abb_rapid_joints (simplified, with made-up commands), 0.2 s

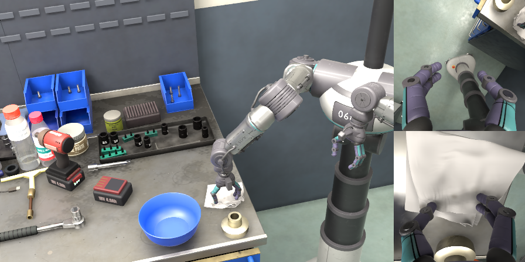R joints 107 -12 -36 97 -110 43 -26, 326 -271 14, -4 3 -100, -77 64 5, 50, tips 0 -35 96, 8 27 97, -8 26 97. L joints 100 26 106 125 95 96 -10, 259 30 232, 23 -13 -97, -35 -94 5, 45, tips 0 29 96, 8 -27 97, -8 -28 97. Torso joints 416. Camera 1176 256 985, -66 -48 -58, -55 83 -7
T_ROB_R: MoveAbsJ [107.4,-12.2,-36.1,96.7,-110.2,42.9,-26.2], v10, fine, tool0;
T_ROB_R: g_MoveTo 50.2;
T_ROB_R: Set_thumb [0.0,-35.1,95.8];
T_ROB_R: Set_index [7.6,26.6,96.9];
T_ROB_R: Set_middle [-7.6,26.1,96.8];
T_ROB_L: MoveAbsJ [100.2,26.2,106.5,124.8,95.4,96.4,-10.5], v10, fine, tool0;
T_ROB_L: g_MoveTo 45.3;
T_ROB_L: Set_thumb [0.0,28.9,95.7];
T_ROB_L: Set_index [7.6,-27.2,96.8];
T_ROB_L: Set_middle [-7.6,-28.2,96.7];
Set_torso [416.1];

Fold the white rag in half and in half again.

T_ROB_R: MoveAbsJ [106.8,-12.0,-36.3,96.0,-110.6,43.3,-25.7], v20, fine, tool0;
T_ROB_R: g_MoveTo 21.8;
T_ROB_R: Set_thumb [0.0,-15.1,93.8];
T_ROB_R: Set_index [7.6,13.3,94.4];
T_ROB_R: Set_middle [-7.6,13.3,94.4];
T_ROB_L: MoveAbsJ [100.2,26.2,106.5,124.7,95.4,96.4,-10.5], v10, fine, tool0;
T_ROB_L: g_MoveTo 45.4;
T_ROB_L: Set_thumb [0.0,28.9,95.6];
T_ROB_L: Set_index [7.6,-27.5,96.8];
T_ROB_L: Set_middle [-7.6,-28.5,96.7];
